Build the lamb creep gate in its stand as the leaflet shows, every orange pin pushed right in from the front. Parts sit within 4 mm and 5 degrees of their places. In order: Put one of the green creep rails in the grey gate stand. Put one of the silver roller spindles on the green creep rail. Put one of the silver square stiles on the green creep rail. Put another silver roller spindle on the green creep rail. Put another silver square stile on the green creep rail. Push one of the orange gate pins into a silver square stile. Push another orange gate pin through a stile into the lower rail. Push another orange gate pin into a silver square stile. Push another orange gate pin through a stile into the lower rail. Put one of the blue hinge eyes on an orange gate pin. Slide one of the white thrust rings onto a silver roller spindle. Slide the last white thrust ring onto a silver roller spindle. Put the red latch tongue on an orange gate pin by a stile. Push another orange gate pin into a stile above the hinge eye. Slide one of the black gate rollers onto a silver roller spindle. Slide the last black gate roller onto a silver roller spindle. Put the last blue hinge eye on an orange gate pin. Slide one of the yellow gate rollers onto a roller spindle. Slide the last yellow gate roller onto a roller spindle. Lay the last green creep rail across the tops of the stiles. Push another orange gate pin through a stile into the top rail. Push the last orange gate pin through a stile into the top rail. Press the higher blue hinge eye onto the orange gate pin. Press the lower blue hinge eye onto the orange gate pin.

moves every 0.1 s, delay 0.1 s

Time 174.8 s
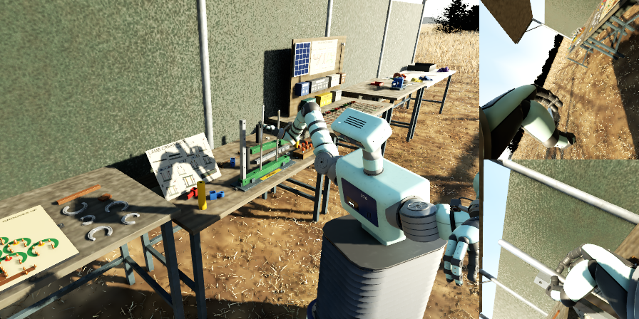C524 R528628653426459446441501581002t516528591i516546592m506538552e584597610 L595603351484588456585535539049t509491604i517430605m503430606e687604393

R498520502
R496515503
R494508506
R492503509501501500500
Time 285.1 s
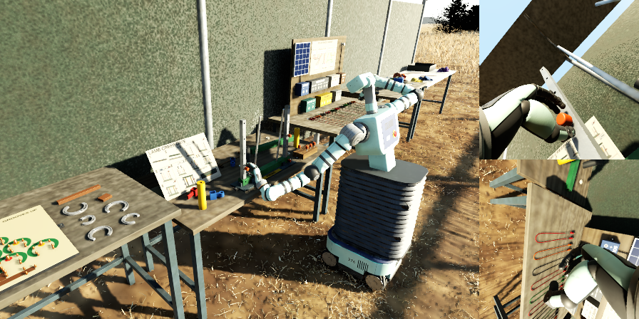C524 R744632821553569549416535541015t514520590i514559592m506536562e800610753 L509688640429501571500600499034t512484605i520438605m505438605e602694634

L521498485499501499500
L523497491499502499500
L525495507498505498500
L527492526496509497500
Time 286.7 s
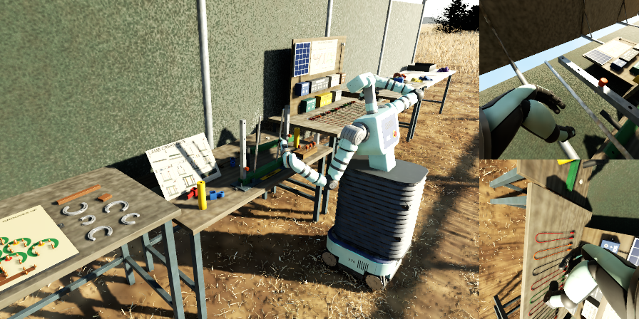C524 R744632821553569549416535541015t514520590i514559592m506536562e800610753 L565667685485546587504589454034t512484605i520438605m505438605e628709633

L536484533488513499500e487494493
L536486534488513500500e483493496
L537488535488512501500e481491499
L537491536487511501500e478490503
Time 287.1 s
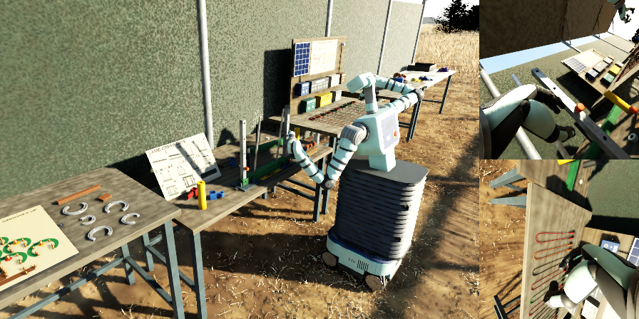C524 R744632821553569549416535541015t514520590i514559592m506536562e800610753 L582662700500562579494578438034t512484605i520438605m505438605e622707631

L537493536486511502500e476488508
L536496537486510502500e474487513
L535499538486508502500e475486518
L534502539486507503500e476485523
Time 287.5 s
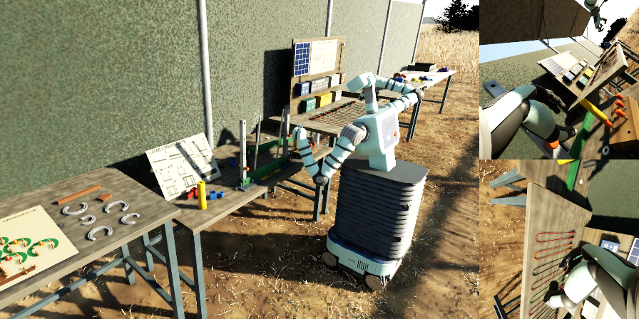C524 R744632821553569549416535541015t514520590i514559592m506536562e800610753 L599661716508577563482563425034t512484605i520438605m505438605e612701637

L533505540486506503500e478485529
L532509541486505503500e481485534
L530512541486503503500e486485537
L529513541486502503500e491484540
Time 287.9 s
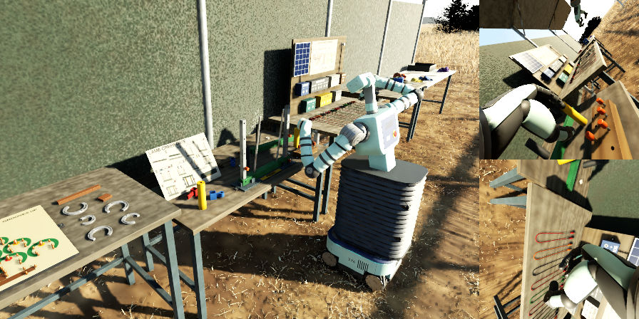C524 R744632822553569549416535541015t514520590i514559592m506536562e800610753 L614666733509589544474545415034t512484605i520438605m505438605e604695651

L528515541486501503500e496485542
L527518541486500503500e502486542
L525521541486500503500e507488542
L523523541486499503500e511488541
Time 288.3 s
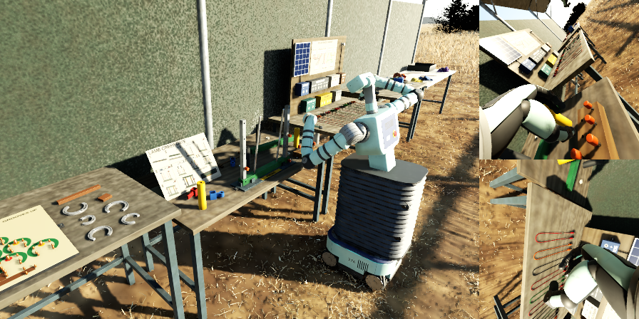C524 R745632822553569549416535541015t514520590i514559592m506536562e800610753 L626675751505597524471524407034t512484605i520438605m505438605e605689669

L522524541487497503500e514489540
L521525540487496502500e515486538
L518523534489497502500e508482530
L512517526492498502500e501480521
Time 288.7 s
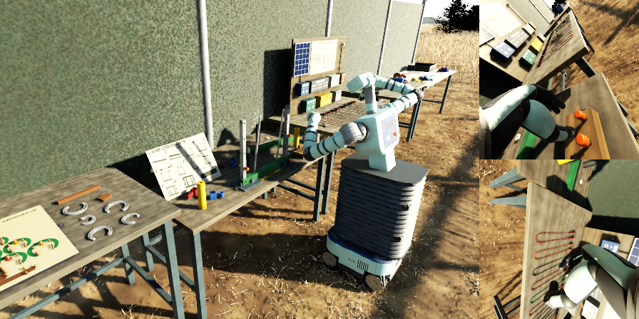C524 R745632822552569549416535541015t514520590i514559592m506536562e800610752 L636686768501600504474504404034t512484605i520438605m505438605e610682685

L506510515495498501500e499486513
L501503505
hold
hold
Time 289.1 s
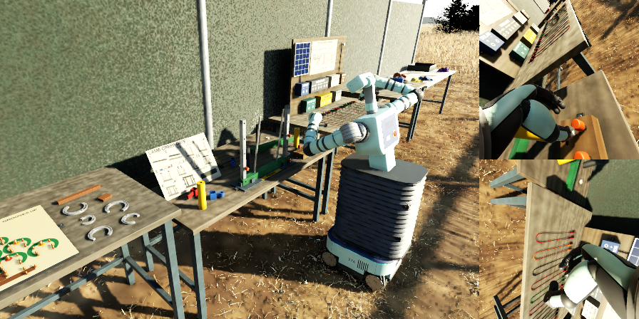C524 R744632822552569549416535541015t514520590i514559592m506536562e800610752 L638689772500600500476500403034t512484605i520438605m505438605e610679689

hold
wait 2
L498499499
hold
hold
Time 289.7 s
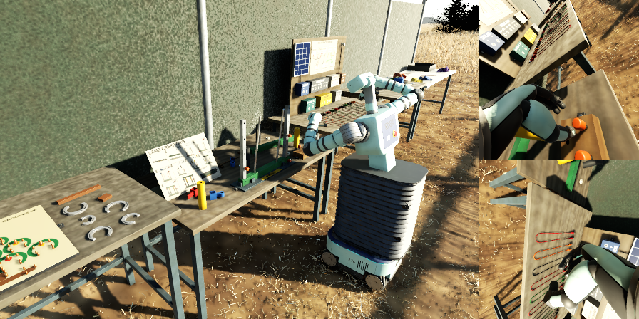C524 R745632822552569549416535541015t514520590i514559592m506536562e800610752 L638689772500600500476500403034t512484605i520438605m505438605e610679688

L500500498
L501508497
L501517497
L501519498
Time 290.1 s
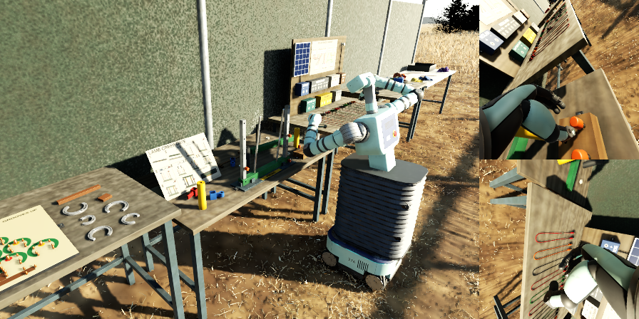C524 R745632822552569549416535541015t514520590i514559592m506536562e800610752 L638693771500600500476500403034t512484605i520438605m505438605e610681687

L500517499
L500512499
L500507498
L500503498
